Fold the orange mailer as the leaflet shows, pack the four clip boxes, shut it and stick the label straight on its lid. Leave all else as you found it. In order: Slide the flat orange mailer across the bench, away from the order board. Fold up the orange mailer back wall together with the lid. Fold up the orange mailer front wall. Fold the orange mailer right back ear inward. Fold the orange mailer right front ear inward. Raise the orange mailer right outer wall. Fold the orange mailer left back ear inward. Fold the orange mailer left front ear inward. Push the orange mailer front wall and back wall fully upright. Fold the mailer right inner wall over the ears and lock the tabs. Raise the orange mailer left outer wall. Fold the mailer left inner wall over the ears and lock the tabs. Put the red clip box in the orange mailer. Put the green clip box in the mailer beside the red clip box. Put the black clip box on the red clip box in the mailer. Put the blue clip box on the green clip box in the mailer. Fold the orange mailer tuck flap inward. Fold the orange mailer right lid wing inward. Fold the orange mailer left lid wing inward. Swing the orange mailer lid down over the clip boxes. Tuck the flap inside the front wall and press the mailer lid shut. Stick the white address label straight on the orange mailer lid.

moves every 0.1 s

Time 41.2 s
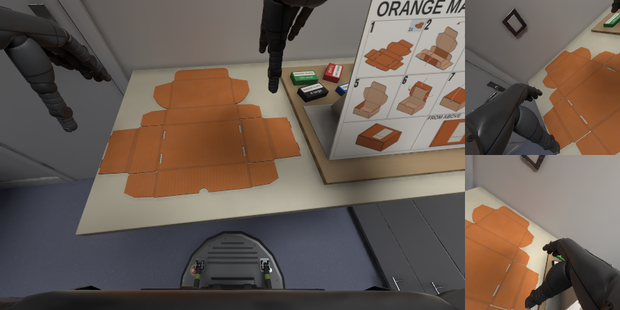C558 R515540324500600500501500600096t515488623i521606624m504606625r487607622l472604602e593504286 L440545307500600500499500400096t515512623i521394624m504394625r487393622l472396602e375504238

R501499499 L501499499
R501497499 L501497499
R501491498e499499503 L501491498e503487493
R501484497501500500500e499496503 L501484498501500500500e506476488
R501478497e499490501 L501478497e507468487
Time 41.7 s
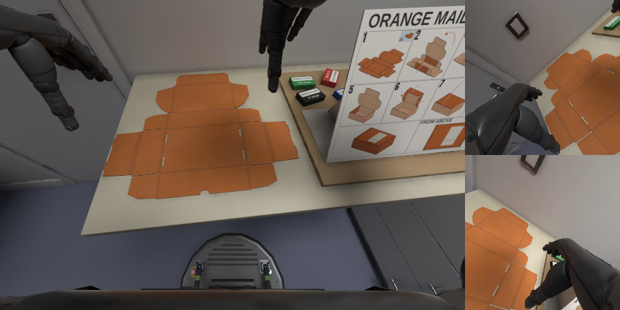C557 R516540325500600501501499600096t515488623i521606624m504606625r487607622l472604602e593507289 L440544309500600500499500400096t515512623i521394624m504394625r487393622l472396602e376503237

R501476498e498486500 L501476497e507467489
R501471499e497483499 L501471499e508465489
R501474499e498483498 L501474500e507468491
R501479500e499484498 L501479500e505472494
R500481500e499484498 L501481500e504473495
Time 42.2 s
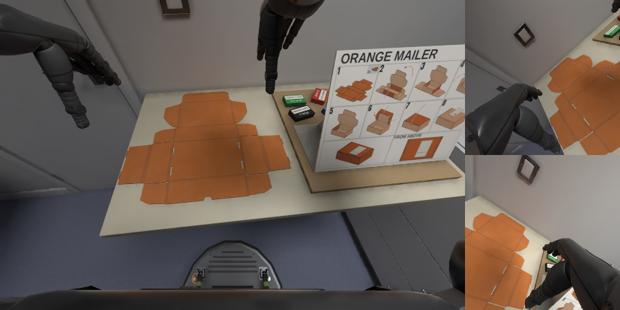C554 R516540331500600500501500600096t515488623i521606624m504606625r487607622l472604602e592511295 L440545315500600500499500400096t515512623i521394624m504394625r487393622l472396602e379498238

R500479500e499483497 L501479500e504473495
R501480500e500482497 L501479500e504473496
R501480500e500482497 L501479500e503474496
R501479500e499483498 L501478500e504474496
R501479500e499483498 L501479500e504475497
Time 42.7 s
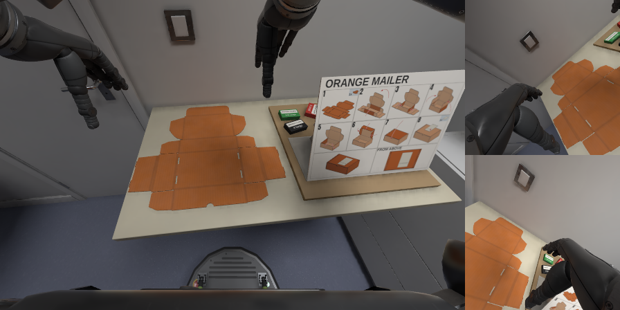C552 R515541336500600501501499600096t515488623i521606624m504606625r487607622l472604602e591513299 L440546320500600500499500400096t515512623i521394624m504394625r487393622l472396602e382496241

R501481501e500484499 L501481500e503476498
R501481501e499483499 L501480500e503475498
R501479501e499482499 L500479500e503474498
R501478500e499481499 L501478501e503473498
R501479500e499482500 L501479501e503474499
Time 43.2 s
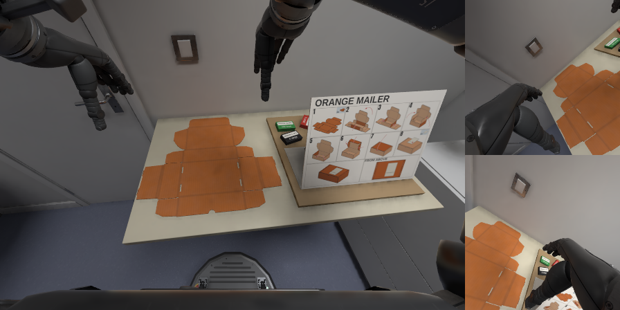C550 R516543341500600500501500600096t515488623i521606624m504606625r487607622l472604602e591517302 L440548325500600500499500400096t515512623i521394624m504394625r487393622l472396602e383496244

R501482500e500484501 L501482500e503475500
R501488500499500500500e500489502 L501487500e502479500
R501495500 L501494500499500500500e502489500
hold
hold
